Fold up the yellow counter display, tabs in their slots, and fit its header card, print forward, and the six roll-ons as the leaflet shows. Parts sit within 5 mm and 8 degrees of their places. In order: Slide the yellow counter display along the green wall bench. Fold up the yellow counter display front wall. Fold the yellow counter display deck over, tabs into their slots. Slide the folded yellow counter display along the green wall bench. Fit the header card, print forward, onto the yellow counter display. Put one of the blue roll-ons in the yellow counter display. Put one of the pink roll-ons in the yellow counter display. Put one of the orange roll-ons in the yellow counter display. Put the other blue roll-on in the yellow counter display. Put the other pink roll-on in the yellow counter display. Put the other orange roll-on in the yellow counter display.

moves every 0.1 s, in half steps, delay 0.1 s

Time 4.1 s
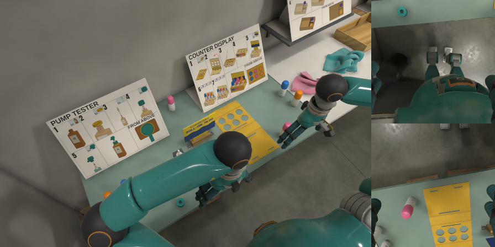C556 R589678355500600499408500462126t500425646i512574647m488574647e660639345 L517659303500600501592499539126t500575645i512426647m488426647e452625275

hold
B501498502
B505492506
B509484512
B513477517
B516472521
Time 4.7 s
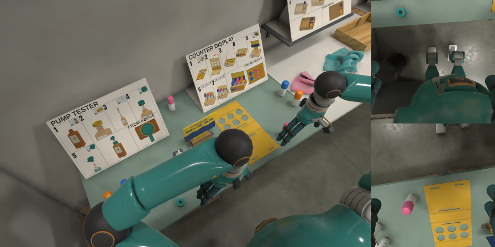C556 R589678358500600500408500460126t500425646i512574647m488574647e660639349 L518659304500600501591499541126t500575645i512426647m488426647e454625275

B518469523
B518470523
B517472521
B514476518
B510482514
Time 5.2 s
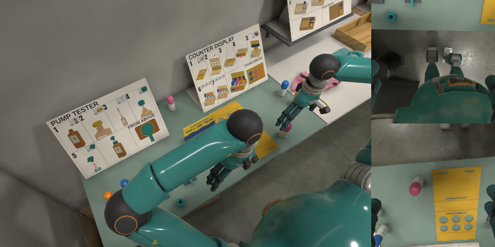C556 R591678377500600499412500452126t500425646i512574647m488574647e662639371 L525660317500600501587499549126t500575645i512426647m488426647e463625281

B505491508
hold
hold
hold
hold
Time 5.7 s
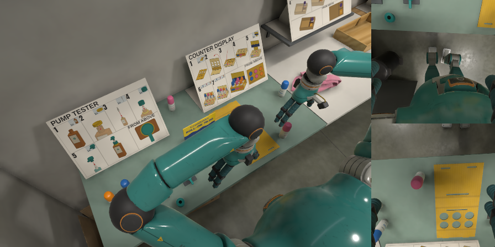C556 R591678380500600499413500450126t500425646i512574647m488574647e662639379 L526659319500600501586499551126t500575645i512426647m488426647e465625282

hold
hold
hold
hold
L504502500499502498500
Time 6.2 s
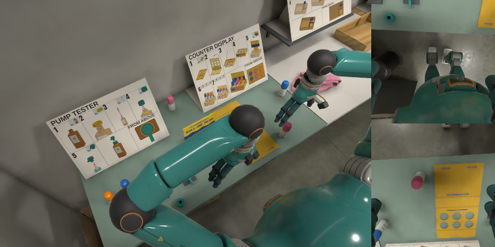C556 R591678380500600499413500450126t500425646i512574647m488574647e662639378 L526659319500600501586499551126t500575645i512426647m488426647e465625282

L508504498497504495500
L514508497497506490500
L522510495497508486500e498502496
L530510493495510482500e499500494
L536512492493512479500e495502496
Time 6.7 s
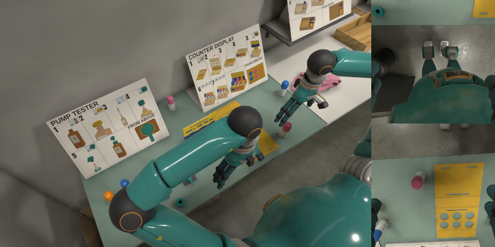C556 R591678380500600499413500450126t500425646i512574647m488574647e662639378 L531661318508600498589493546126t500575645i512426647m488426647e465626283

L540512490493512474500e494506497
L546512489493514470500e492508498
L552510487493514467500e492510498
L557504487493512463500e491510496
L560500488493510458500e490510494
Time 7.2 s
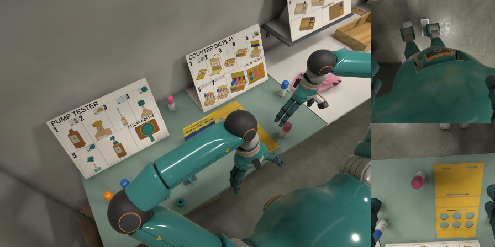C556 R591678380500600499413500450126t500425646i512574647m488574647e662639378 L544664315533594489589472536126t500575645i512426647m488426647e464627282

L564494492495508453500e488512495
L564488497496506450500e488512495
L561482503497500449500e487514493
L559476509499494448500e486516492
L554472520501488447500e487516493
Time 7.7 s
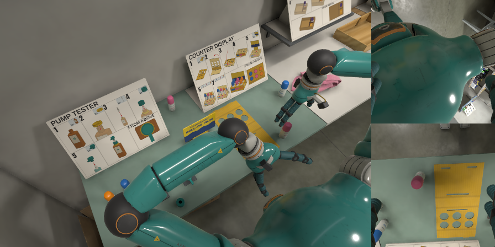C556 R591678380500600499413500450126t500425646i512574647m488574647e662639378 L562661313570570483570437533126t500575645i512426647m488426647e461630281

L546470534501482447500e486514492
L534470545503474451500e486516492
L523474558503466455500e486518492
L510480572501460461500e486516492
L493490583497452465500e487520493
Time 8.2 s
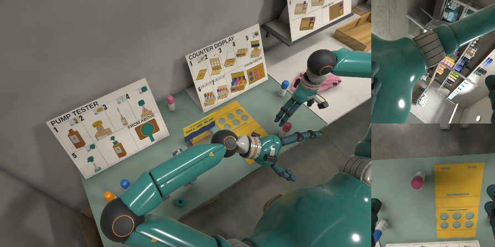C556 R591678380500600499413500450126t500425646i512574647m488574647e662639378 L573652326595532503527414543126t500575645i512426647m488426647e458634279

L479506591495446473500e487518493
L462522593490442482500e489516492
L448534597482438487500e490514494
L441536596466434484500e495510503
L438522595454432475500e500506512
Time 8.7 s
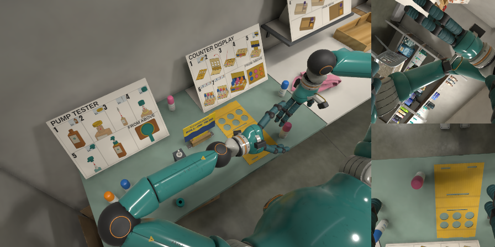C556 R591678380500600499413500450126t500425646i512574647m488574647e662639378 L563656352585516550483418555126t500575645i512426647m488426647e455639278

L436510587449432469500e503500514
L435500577451432465500e507498517
L432500560453434464500e507498517
L431508544454436466500e505500518
L431516528455438468500e507500517
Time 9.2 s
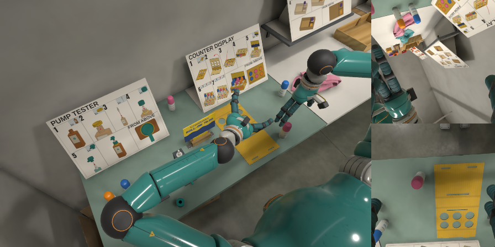C556 R591678380500600499413500450126t500425646i512574647m488574647e662639378 L545659374548527583427461555126t500575645i512426647m488426647e455639282

L434526513454440470500e507500517
L440530499456444474500e507500517
L445532487460446476500e505498513
L449532478462448480500e506500515
L456530469462452484500e506498515
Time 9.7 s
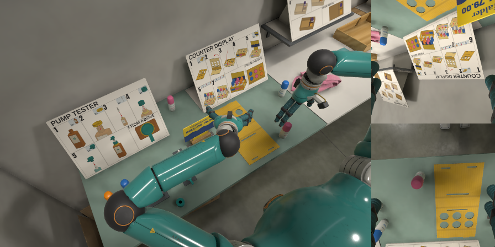C556 R591678380500600499413500450126t500425646i512574647m488574647e662639378 L527667375513554583401500516126t500575645i512426647m488426647e456640285

L461528462464456488500e506500515
L464524456465460490500e504500511
L470522453468464492500e504502511
L475516454472468495500e504502511
L478514455473470496500e506500511
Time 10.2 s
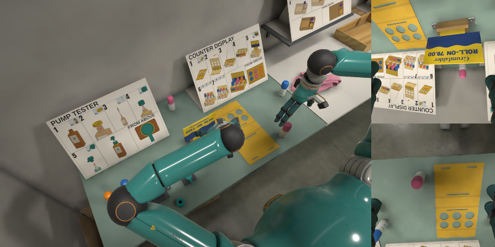C556 R591678380500600499413500450126t500425646i512574647m488574647e662639378 L517675363492578562403509476126t500575645i512426647m488426647e458640288

L482508458477474499500e505498509
L483506461479478500500e504498507
L486504466482482501500e502500508
L488502470485486501500e502502508
L491502475488490502500e503500505
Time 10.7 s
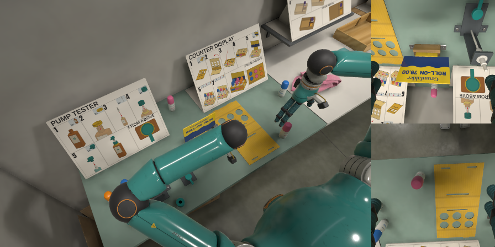C556 R591678380500600499413500450126t500425646i512574647m488574647e662639378 L511677351481588543411504454126t500575645i512426647m488426647e458640290

L493500483491492500500e503502505
L496500489494494501500
hold
hold
hold
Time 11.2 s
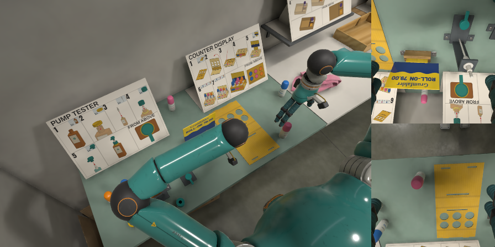C556 R591678380500600499413500450126t500425646i512574647m488574647e662639378 L510677348478591536414500449126t500575645i512426647m488426647e459640291

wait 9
R483518518502516499500t500508500i500492500m500492500 L518516517503502501500t500492500i500508500m500508500
R463536536501534497500t500512500i500488500m500488500 L538536536506504503500t500488500i500512500m500512500
R442546545501548497500t500511500i500489500m500489500 L552550549508504507500t500489500i500511500m500511500
R428546544501554497500t500509499i500490499m500490499 L559550554509504509500t500491500i500511500m500511500
R419544540501556497500t500507500i500489500m500489500e418488524 L566542558509506509500t500493500i500511500m500511500
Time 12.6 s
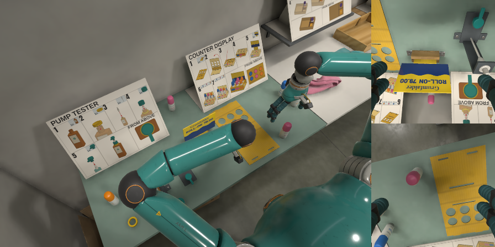C556 R586683385502600499406501465112t500435646i512564647m488564647e655638382 L516682353477589539413500451113t500566646i512436647m488436647e463642300

R419542540501554497500t500506500i500489500m500489500e416490521 L567530561511508508500t500494500i500511500m500511500
R427548546501554497500t500506500i500488500m500488500e424500519 L569520565511508508500t500494500i500511500m500511500
R439558556501556497500t500507500i500489497m500489497 L570514566511506508500t500494500i500511500m500511500
R449562562501556497500t500507500i500489492m500489492 L569522565511506508500t500493500i500511500m500511500e573504554
R455562563499556498500t500508499i500487485m500487485 L567534559513506507500t500492500i500511500m500511500e569508547
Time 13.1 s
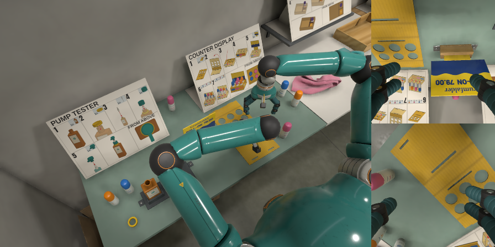C556 R565696398506600497402506517085t500445646i512548647m488548647e634638388 L534691370473583548411496456086t500555646i512452647m488452647e481644320

R456564565499556498500t500509497i500490487m500490487 L557554551513506507500t500491500i500512500m500512500
R457566567498556496500t500509493i500496493m500496493 L548574542511508508500t500491500i500511500m500511500
R456566565499554498500t500509490i500499497m500499497 L541582537511508508500t500491500i500505500m500505500
R459564563499554498500t500510488e433538507 L540582535512506505500t500491500i500504500m500504500
R463556557499548498500t500504494i500499499m500499499e436540503 L536572533509506504500t500489500
